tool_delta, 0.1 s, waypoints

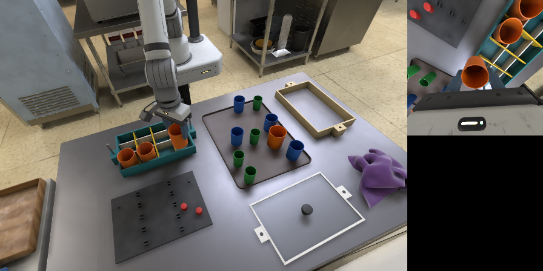R -125 510 454, 1 100 0, -85 1 52, 57. Base. Camera 649, -5 76 65, 100 7 0

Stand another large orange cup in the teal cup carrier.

R525554519500500500488 B500500500
